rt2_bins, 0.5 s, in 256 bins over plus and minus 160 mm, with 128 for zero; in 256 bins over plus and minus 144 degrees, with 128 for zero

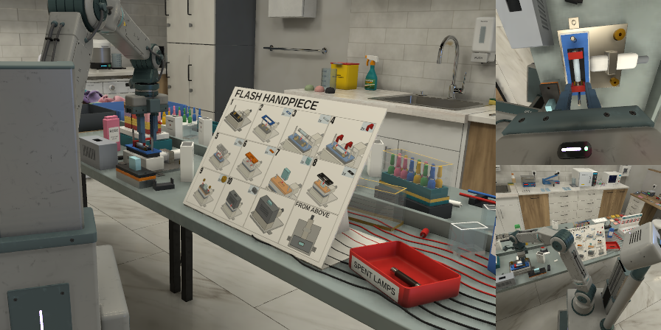R 496 -264 97, 0 0 -100, 35 -94 0, 25. Base. Camera -893 -51 384, 91 -34 -25, -34 -94 2

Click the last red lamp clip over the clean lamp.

0 128 128 118 128 128 128 225 128 128 128
